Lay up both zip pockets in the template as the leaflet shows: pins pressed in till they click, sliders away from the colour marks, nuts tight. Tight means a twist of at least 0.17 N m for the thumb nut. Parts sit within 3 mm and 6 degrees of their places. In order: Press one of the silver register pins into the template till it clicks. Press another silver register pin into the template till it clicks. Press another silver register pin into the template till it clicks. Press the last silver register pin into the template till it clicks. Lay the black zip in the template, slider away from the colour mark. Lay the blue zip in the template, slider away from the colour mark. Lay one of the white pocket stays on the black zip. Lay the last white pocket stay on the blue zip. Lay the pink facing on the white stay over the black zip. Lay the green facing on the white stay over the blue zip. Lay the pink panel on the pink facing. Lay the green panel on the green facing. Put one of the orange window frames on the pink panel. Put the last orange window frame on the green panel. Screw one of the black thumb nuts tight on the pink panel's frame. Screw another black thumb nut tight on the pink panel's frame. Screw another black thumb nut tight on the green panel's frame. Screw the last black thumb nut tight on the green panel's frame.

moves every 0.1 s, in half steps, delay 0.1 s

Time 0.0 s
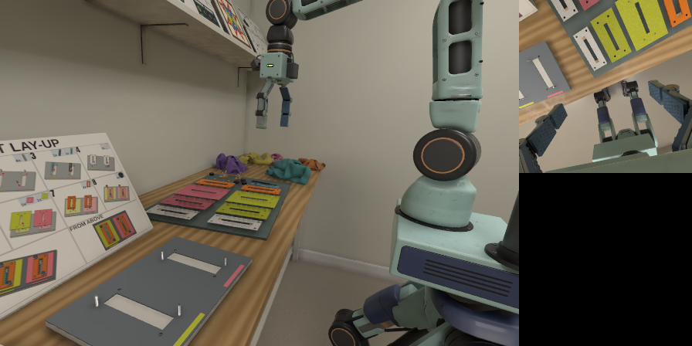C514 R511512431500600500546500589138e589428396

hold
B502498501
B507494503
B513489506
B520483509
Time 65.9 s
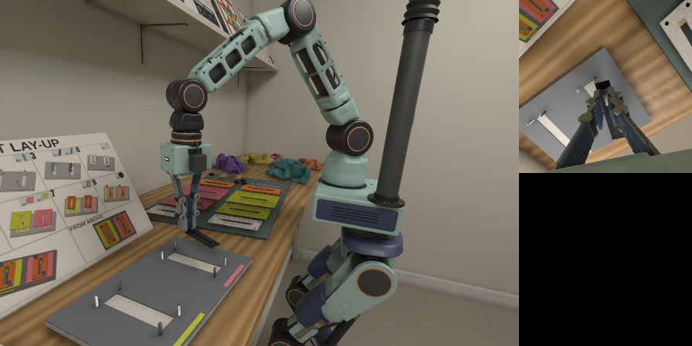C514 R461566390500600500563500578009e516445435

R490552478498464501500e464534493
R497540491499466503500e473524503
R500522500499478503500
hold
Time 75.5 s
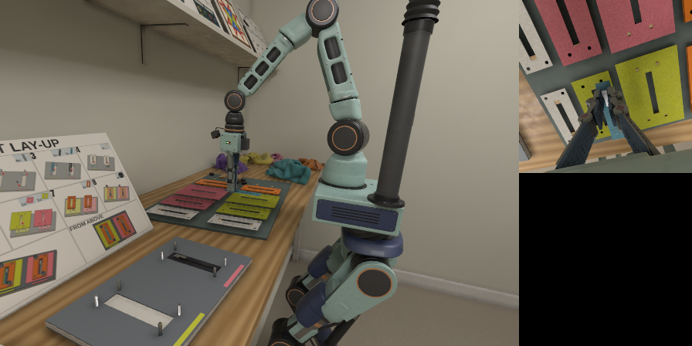C514 R480566465500600501528499596009e540432464

R469500394498502501500
R469500396498502501500
R467500397498502501500
R467500395498502501500e459518478
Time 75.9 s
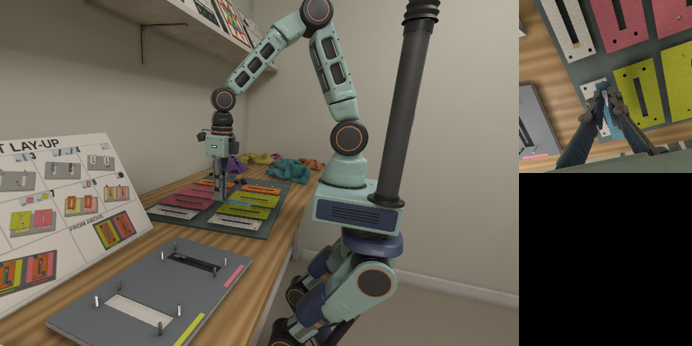C514 R473566442500600501530499595009e533434458

R469500394498502501500
R469500396
R471500396498502501500
R469500396
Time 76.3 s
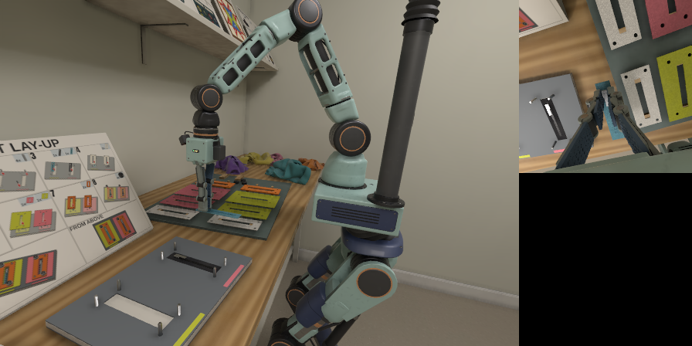C514 R466566418500600501531499595009e523439451

R467502397498502501500
R469502396498502501500
R469500394498502501500
R469500394498502501500
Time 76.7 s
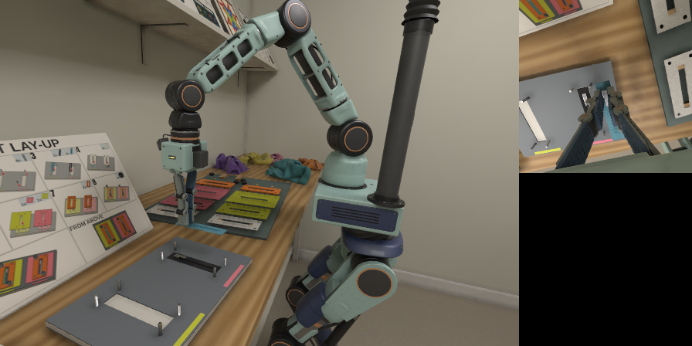C514 R459566396501600501533499594009e514446440

R469500396498502501500
R470500398499502503500e467550446
R468500399499502503500
R468504399498502501500
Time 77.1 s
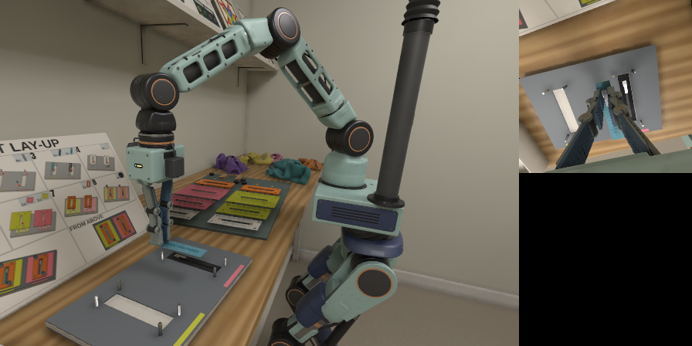C514 R452566372500600501534499594009e506456428

R469520403498502501500
R474540416
R482556447499502503500
R492558475499504503500
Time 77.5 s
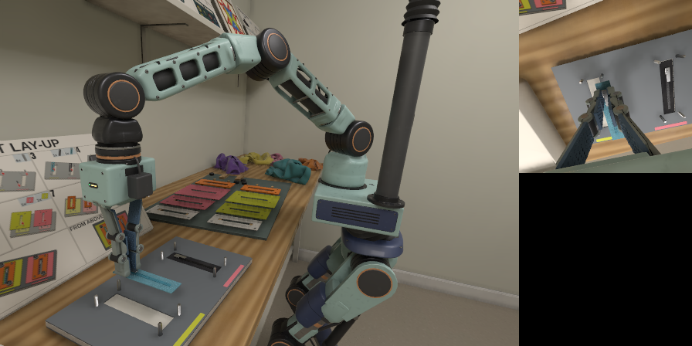C514 R446570351501600500535499594009e500472413

R497534492
R500512500
hold
hold
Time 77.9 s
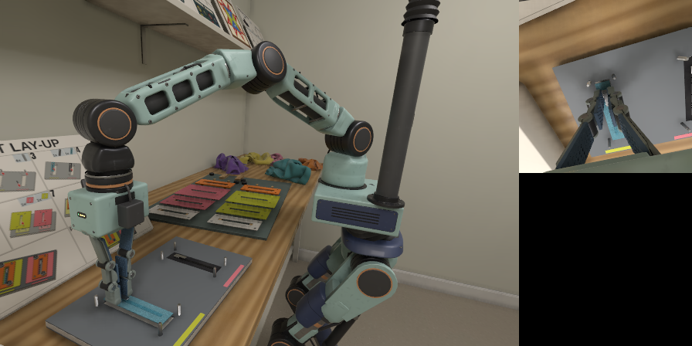C514 R445578348500600500537500593009e499478409

R499504498
R499508498500498500500
R500508500
R500506500
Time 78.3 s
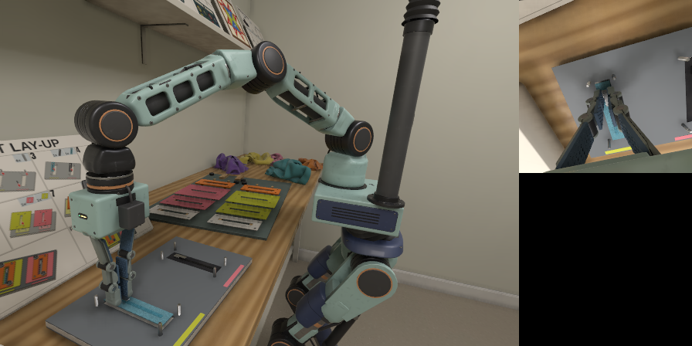C514 R445579348500600500536500593009e499478409

R498504501
hold
R500502500
hold
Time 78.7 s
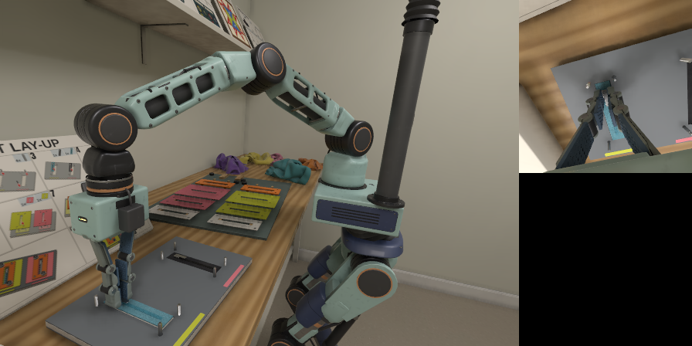C514 R444580348500600500536500593009e498479409

R500504500
hold
hold
R500502500500500500513
R500500500
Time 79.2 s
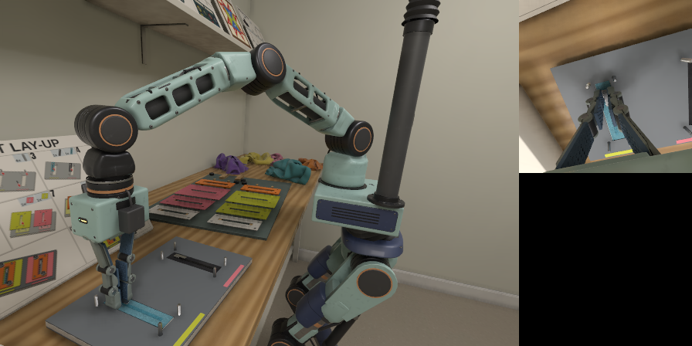C514 R444580348500600500536500593009e498479409

hold
hold
R501500502
R501488502
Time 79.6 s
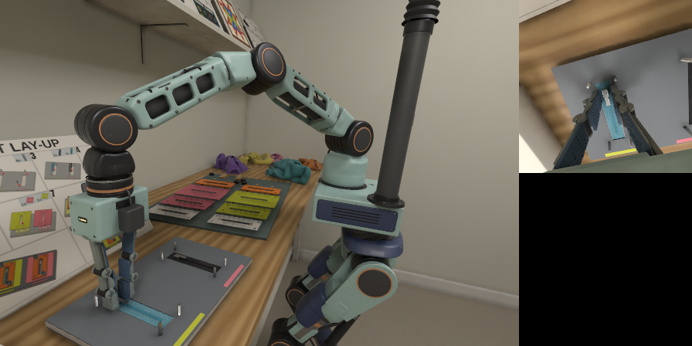C514 R444580348500600500536500593022e498479409

R501472502500500500540
R498446511500498500540
R498432530500498500540
R493446561500498500540
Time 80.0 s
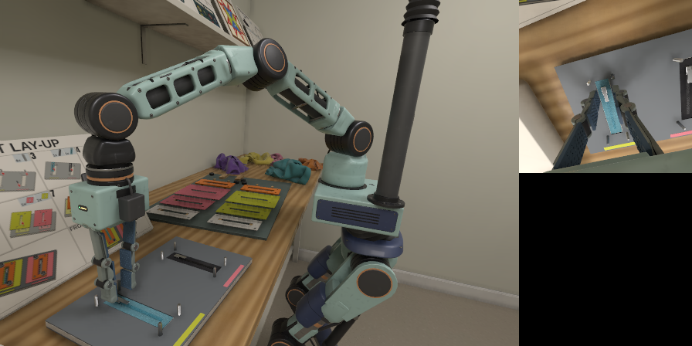C514 R444573349500600500535500593030e500475411

R491470587500496500530
R490490601499496498500
R490496602499496498500e500464570
R490500602502496499500e501468567
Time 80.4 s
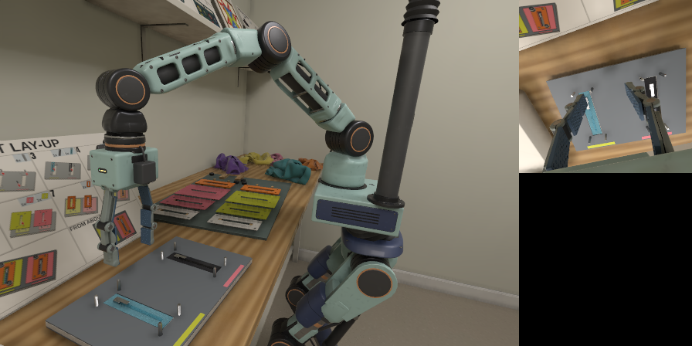C514 R443566366500600499533501594072e502464423

R490500607502496499500
R490500602
R489500605502496499500
R489500605
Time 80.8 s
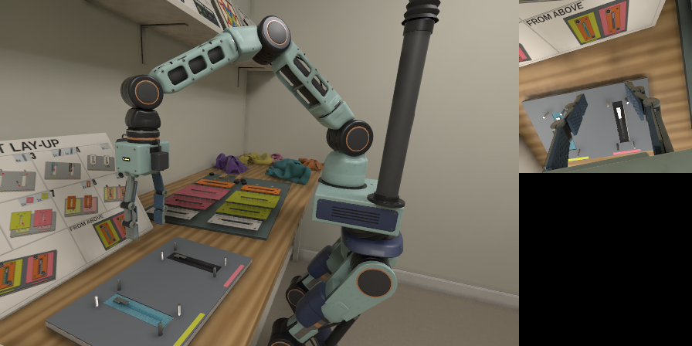C514 R440566389500600499531501595072e503457437

R489498605500496500500
R489500605500496500500
R491500604
R491500604502498499500
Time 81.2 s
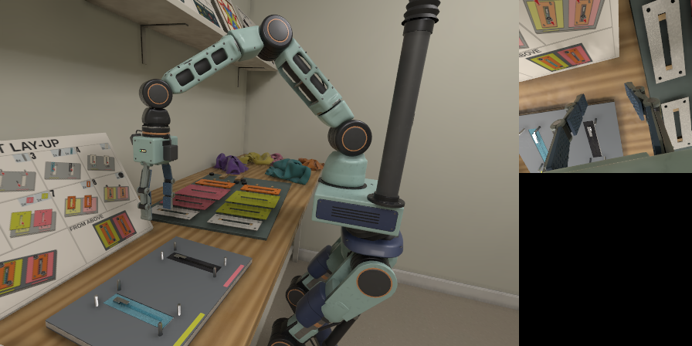C514 R438566413500600499528501596072e505453449

R489500605502496499500
R490506602502496499500
R492516596500496500500
R494534565500496500500e491516537
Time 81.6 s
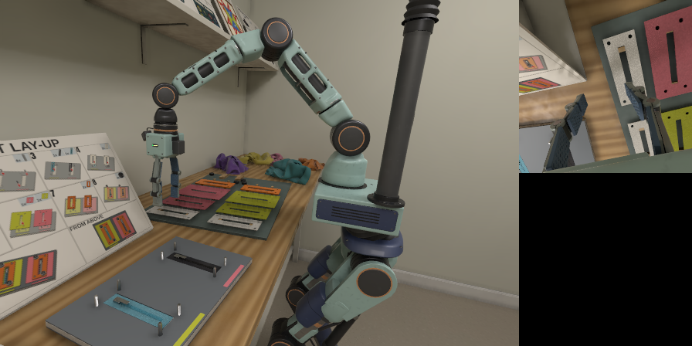C514 R436566435500600500525500597072e507451460

R496546533e482522521
R499532509502498499500
R501510502
R500500500
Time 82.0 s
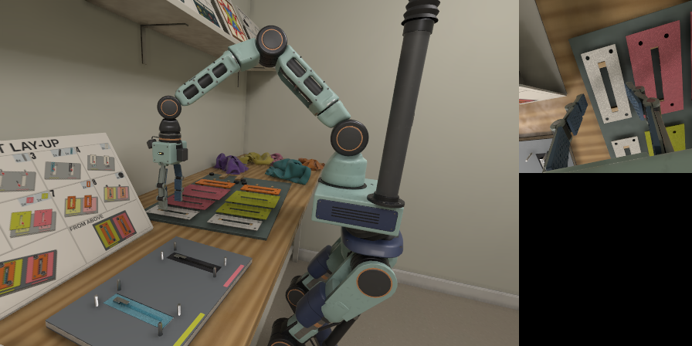C514 R435574445501600500523500597072e505455465

hold
R500502500
R502512506
R504522511
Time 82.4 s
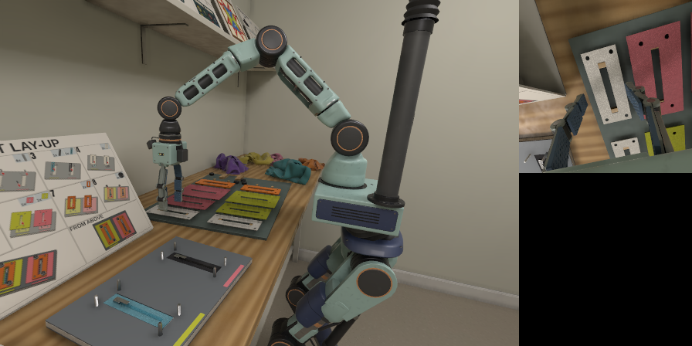C514 R435574445500600500523500597072e505455465

R501528510
R499528503
R499518498
R500506500
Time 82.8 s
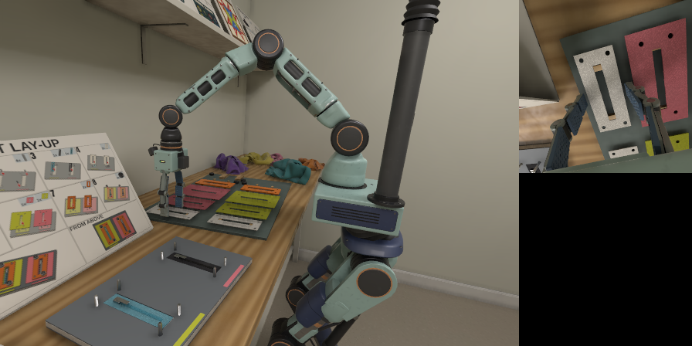C514 R436580446500600500523500597072e503457466

hold
R500500500500500500487
hold
hold
hold
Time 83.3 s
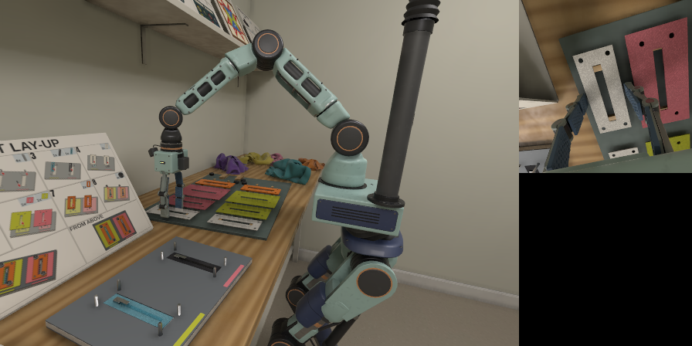C514 R436580447500600500523500597066e502457465

hold
hold
R500486500500500500496
R502470499
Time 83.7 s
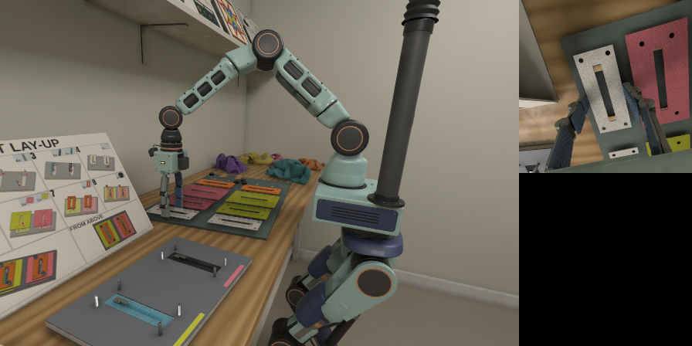C514 R436580446500600500523500597063e502457465

R509446490500502500500
R520432478500504500500
R542444456500504500500
R562470435499504498500
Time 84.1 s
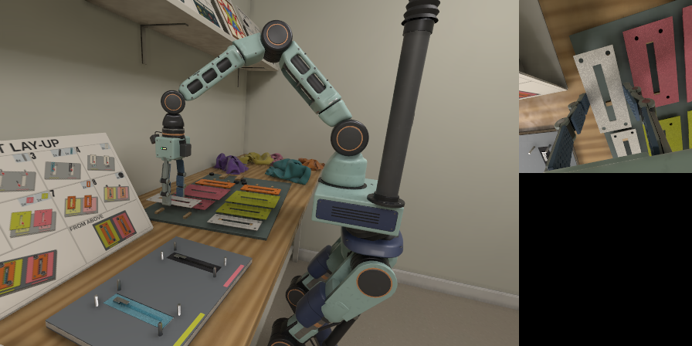C514 R439568443499600500525500597063e508451464

R566488421501504497500
R559496413499504498500
R548500406500504500500
R543502403499504498500
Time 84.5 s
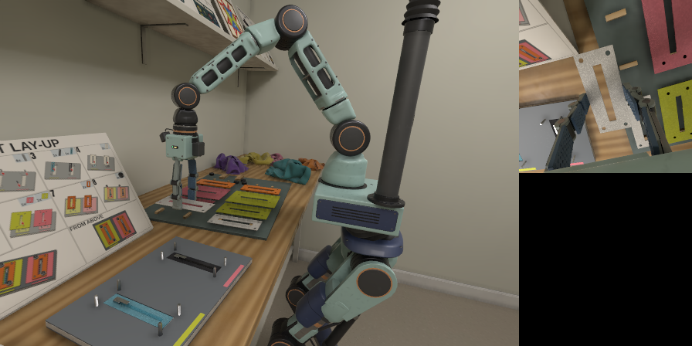C514 R452565425500600500528500596063e516444456

R538500399499504498500e501500464
R534500400498506501500
R534500400498506501500
R533500398499504498500
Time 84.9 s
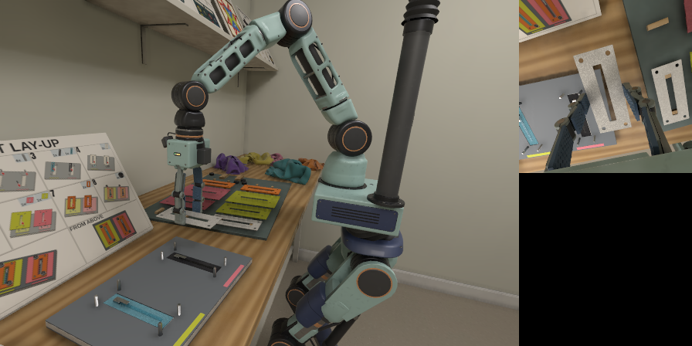C514 R461565403500600500532500595063e517443447

R532508401499504498500
R531518409498504501500
R521534436498504501500
R511546469498504501500
